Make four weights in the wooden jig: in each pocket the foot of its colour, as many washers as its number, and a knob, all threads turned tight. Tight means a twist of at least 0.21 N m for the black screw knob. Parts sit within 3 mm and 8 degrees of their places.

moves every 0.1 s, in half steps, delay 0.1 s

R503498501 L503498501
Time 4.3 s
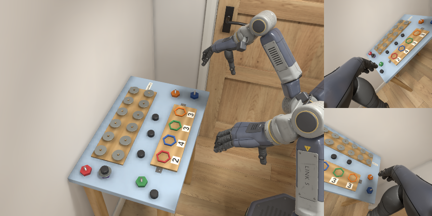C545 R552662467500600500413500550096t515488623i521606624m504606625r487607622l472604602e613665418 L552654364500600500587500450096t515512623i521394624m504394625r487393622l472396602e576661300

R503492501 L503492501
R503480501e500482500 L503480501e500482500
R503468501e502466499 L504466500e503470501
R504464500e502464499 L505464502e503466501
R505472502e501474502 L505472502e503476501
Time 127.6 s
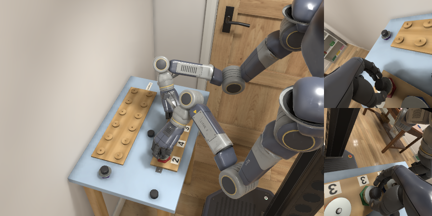C545 R512716451500600500545500411032t515523624i524570625m507570625r490540566l478539560e570683472 L499718411500600500572500570032t515476624i523429626m506430625r490459565l478461560e558692365

R500500502500478500500 L502500500500478500500
L502500500500494498500
hold
R503498497500500500500
hold
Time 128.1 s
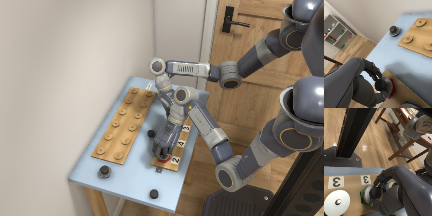C545 R512716451500600500557500418032t515523624i524570625m507570625r490540566l478539560e567679476 L499717411500600500561500580032t515476624i523429626m506430625r490459565l478461560e556690370

Rt500501500i500499500m500499500 Lt500499500i500502500
Rt500505500i500495500m500495500 L502500500t500495500i500506500m500504501
R500500500 L504500499i500506500
Rt500505500i500495500m500495500 Lt500495500i500506500m500505500
Rt500502500i499500500m500499500 Lt500498499i500502499m500501499
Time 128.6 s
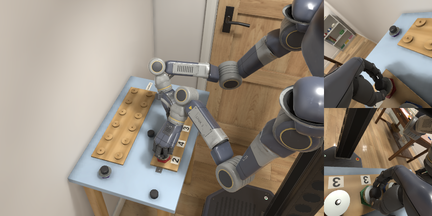C545 R512717451500600500557500418026t515526625i524566625m507567626r490540566l478539560e567679476 L499718411500600500561500579026t515474625i524433626m506433626r490459565l478461560e556691370

Rt500506498i499498499m500497498r500501498l501500498 Lt500494498i500504498m500502498r500500499l501499499
Rt501510497i499497499m499496498r500500497 Lt500490497i499506498m500504498r500500497l501499497
R501500498500528500500l501500497 L502500500500528500500
R501502498500572500500i500495499m500494499r500500497 L502502500500572500500r500500497
R501502498500600502500t500507499m500495499r500500497l501500497 L503502497500600502500t501492499m500503500r500500497l500500498
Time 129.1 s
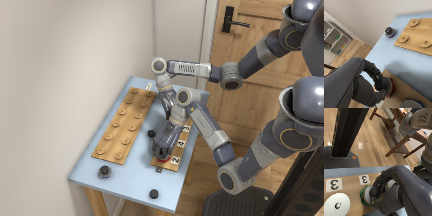C545 R512717451500600500543500410024t515528624i523566625m506567625r490540563l479539557e568680476 L499718411501600500573500568023t515473624i523435625m507434625r490459563l479460557e557691368

R501500498500608502500t500508499r500500497 L503502497502608501500t501493499i500504499m500502500l500500498
R502502500500606500500t500509498m500495498r500500497l500500498 L501502498500604500500r500500497l500500498
R500502500500600500500i499497499r500500497l500500498 L502504500500598500500t499492498i499506499m500503499r500500497l501499498
R500502500500594500500l500500498 L502504500500596500500m500504499l501499498
R502502500500594500500 L501502498502596501500r499499498l500499498
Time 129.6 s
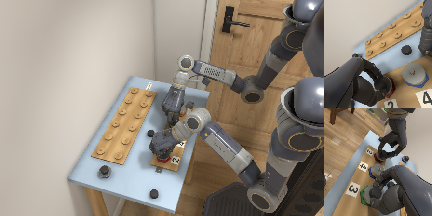C545 R512717451500600500449500414023t514527624i524565625m507566625r491540559l479540554e590692468 L500718411501600499598499479023t516472624i524434626m507433625r491459559l479460554e578695357

R502502500500594500500i499496499r499501498l500501498 L501502498502594501500t499492498i499506498r499499498l500500498
R502502500502596500500 L500502498500596500500l500499498
R502502500502596500500 L500500498500598500500
R502502500502596501500 L500500500502598500500r500499499l500499499
R501502498502596501500t502509498r500502499l500501499 L500500500501596498500
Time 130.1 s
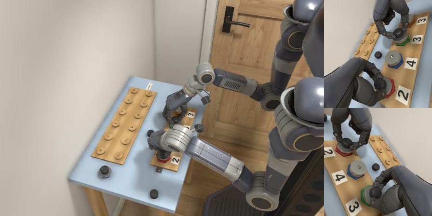C545 R512717451501600500401501487023t514528624i524565625m507566625r490541557l479541552e608695461 L499718411499600499544500410023t516472624i524435625m507434625r490459557l479458551e575695357

R501502498500596500500 L500500500501596498500
R502502500500600500500 L502500500500600500500
R502502500500604500500 L502500500500604500500
R502502500500606500500 L500500500500608498500
R502500500500596500500 L500498500500598498500
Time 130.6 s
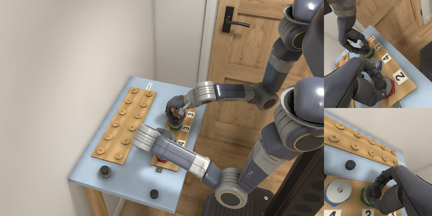C545 R512717451500600500431500572023t515528624i524566625m507566625r490542556l478542551e601694461 L499719411499600500452499412022t516472624i523435625m507434625r490458556l478458551e551690357

R502500500500574500500 L502498500500574498500
R502500500500556498500 L502498500500556498500
R502500500500550498500t501508498r500501500 L502498500500550500500
R502500500500546500500t500506499i500497500m499496499e466486471 L502498500500544500500
R502500500500528500500r500500501l500500501 L502498500500526500500t498492498r500499500
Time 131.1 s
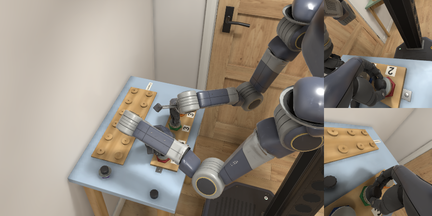C545 R512717451500600500487500599023t515528624i524566625m507566625r490543556l478542551e584690456 L499718411500600500409500457022t516472624i523435625m507434625r490458556l478458551e535681360

hold
L502498500500502500500
Rt501507498i499496498m500495498
Rt501509498r500501499
Rt501507499i499496499m500496499 L502498500500498500500t500494499i500504499m500503499
R504500499500492500500t500502500i500499501m500499500r500500499 L502496501500492500500t500498500i500501500m500501500e498498492
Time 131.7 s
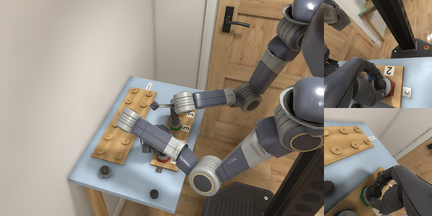C545 R512717451500600500495500600023t515528624i524566625m506566625r490543557l478542552e582689454 L499718411500600500406500465022t515472624i523435625m507434625r490457556l478458551e532679361

R504498501500478500500t500499500i500501501m500501500r500499500 L502496501498480500500t500501500i500499500m500499500e502502481
R502498501500446500500t500497500i500502500m500502500 L502496500498446500500t500502500i500498500m500498500
R502498501500412500500t499496500i500503500m500504500 L504496499500412500500t500503500i500496500m500497500
R504498501500398500500i500503500 L504498499500396502500m500498500
R504498499500396502500i500503500m500501500r500500501 L504498499500394502500
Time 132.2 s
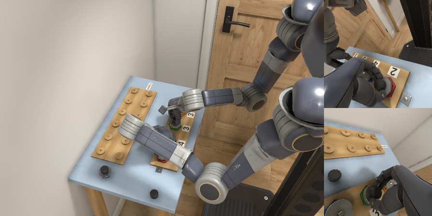C545 R512717451501600500456501590028t515525624i524568626m506569625r490542556l478542552e591693458 L499718411500600500428500431028t514474624i524432625m507431626r490457556l478458551e539684357

R502498500499396502500r500500503l501498503 L502500501500396500500r500502502l500501501
R500498502498398500500r500499504l500499503 L502500501500400500500r500501504l501502505
R501498504500400502500r500497504l501497504 L502500500500402500500r500503505l500501504
R500500502500402502500r500497504l501499504 L502500500500402500500r500501506l501502504
R500500502500402500500r500498503l501499504 L502500501500402500500i500499500l501502503
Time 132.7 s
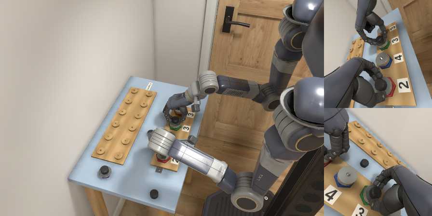C545 R512717451501600500401501514032t515523624i524571626m506570625r490541560l478540555e609695461 L499718410500600500517500401031t514476624i524430625m507430626r490459560l479460554e566694356

R500498502498400500500i500499500r500500502 L502500501500402500500t501501500r500500504l501501503
R500498500499402502500r500500502 L502500501500404500500
R500498500499404502500l500500501 L502500501498406500500r500500502
R500498500500406500500r500500502 L502500501498406500500l500500501
R502498500500406500500r500501501 L502500501500406500500l500500501
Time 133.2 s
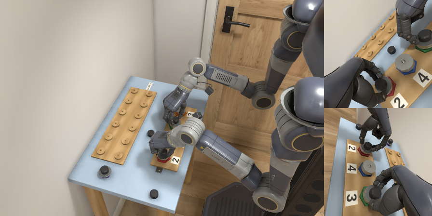C545 R512717451500600500429500430032t515523624i524570626m506570625r490539564l479539559e598694463 L499718411501600500589499454032t515477624i524429625m507430626r490460565l479461558e581695357

R502500500500404500500 L502500500500404500500l500500501
R500500500500400500500r500501501 L500498500498398500500
R500498500500398500500 L500498500498398500500
R502498500500410500500 L500498500498408500500
R501498498500422500500 L502498500500420500500
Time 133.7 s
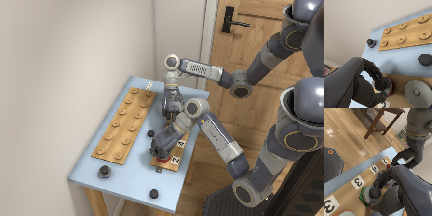C545 R512717451500600500514500401032t515523624i524570626m506570625r490540566l479539559e576686472 L500718411500600500590500543032t515477624i524429625m507430626r490460566l479461559e565694361

R503498497500436500500e453464517 L502496500500434500500
R504498499500464500500 L501498498500464498500
hold
L504498499500500500500
L502498500
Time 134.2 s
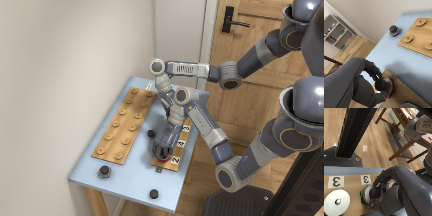C545 R512717451500600500557500418032t515523624i524570626m506570625r490540566l479539559e567679475 L499718411500600500561500580032t515477624i524429625m507430626r490460566l479461559e555690369

R500500498t500505500i500494500m500495500 Lt500495500i500505500m500506500
hold
Rt500505500i500494500m500495500 L502500500t500495500i500505500m500506500
Rt501502499i499498499m500500499 Lt500499500i500501500m500502499
Rt501506499i499496499m500498499r500500499l500500499 Lt500495498i499502499m499503498r500500499
Rt501511497i499494498m500496498r500500497l501500497 Lt500490498i499504499m499505498r500500497l500500498
